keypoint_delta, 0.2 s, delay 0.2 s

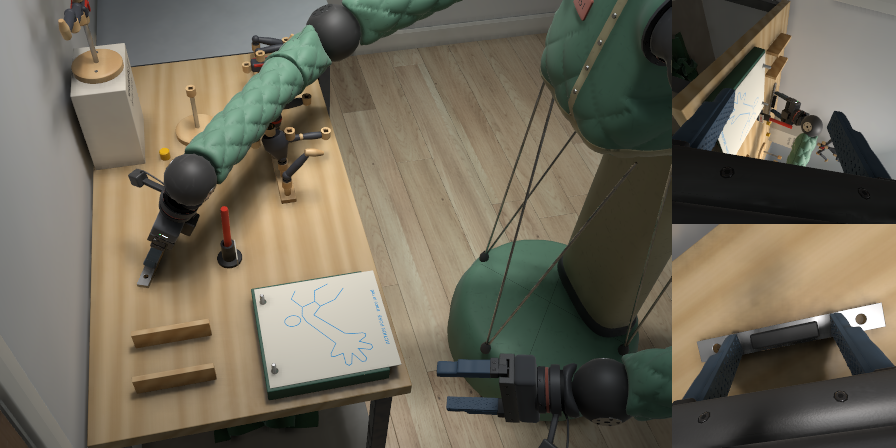R -331 1046 862, -43 90 7, 17 0 99, 83. L 171 920 492, -95 26 17, -26 -97 4, 88. Base. Camera 1071, 1 75 66, 100 -1 0

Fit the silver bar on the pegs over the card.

R499500500507501534495501467 L500500500 B500500500
